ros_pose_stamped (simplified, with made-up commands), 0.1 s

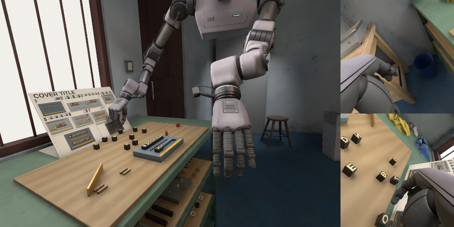R 242 -544 71, -1 -12 -99, 97 -24 2, 16, tips 15 24 124, 22 68 126, 5 43 74, -11 40 66, -27 38 59. L 622 -39 105, 0 0 -100, -100 0 0, 96, tips 15 12 123, 26 -105 124, 5 -106 125, -16 -106 122, -40 -102 103. Base. Camera 990 -59 292, -95 -25 -21, -24 97 -5
right_pose: {position: {x: 0.2417, y: -0.5440, z: 0.0709}, orientation: {x: 0.787, y: 0.614, z: -0.038, w: 0.044}}
right_gripper: {position: 0.0165}
right_thumb: {thumb_x: 0.0149, thumb_y: 0.0244, thumb_z: 0.1242}
right_index: {index_x: 0.0224, index_y: 0.0682, index_z: 0.1255}
right_middle: {middle_x: 0.0050, middle_y: 0.0435, middle_z: 0.0741}
right_ring: {ring_x: -0.0113, ring_y: 0.0399, ring_z: 0.0659}
right_little: {little_x: -0.0271, little_y: 0.0378, little_z: 0.0591}
left_pose: {position: {x: 0.6216, y: -0.0385, z: 0.1046}, orientation: {x: 0.707, y: -0.707, z: 0.000, w: 0.000}}
left_gripper: {position: 0.0960}
left_thumb: {thumb_x: 0.0150, thumb_y: 0.0120, thumb_z: 0.1231}
left_index: {index_x: 0.0259, index_y: -0.1054, index_z: 0.1244}
left_middle: {middle_x: 0.0050, middle_y: -0.1062, middle_z: 0.1253}
left_ring: {ring_x: -0.0161, ring_y: -0.1063, ring_z: 0.1217}
left_little: {little_x: -0.0397, little_y: -0.1020, little_z: 0.1032}
base: {forward: 0.0000, left: 0.0000, turn_left: 0.000}

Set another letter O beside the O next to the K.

right_pose: {position: {x: 0.2370, y: -0.5498, z: 0.0629}, orientation: {x: 0.795, y: 0.604, z: -0.042, w: 0.046}}
right_gripper: {position: 0.0167}
right_thumb: {thumb_x: 0.0149, thumb_y: 0.0243, thumb_z: 0.1242}
right_index: {index_x: 0.0218, index_y: 0.0675, index_z: 0.1255}
right_middle: {middle_x: 0.0050, middle_y: 0.0438, middle_z: 0.0736}
right_ring: {ring_x: -0.0114, ring_y: 0.0398, ring_z: 0.0659}
right_little: {little_x: -0.0275, little_y: 0.0382, little_z: 0.0591}
left_pose: {position: {x: 0.6215, y: -0.0380, z: 0.1045}, orientation: {x: 0.707, y: -0.707, z: 0.000, w: 0.000}}
base: {forward: 0.0001, left: -0.0001, turn_left: 0.000}
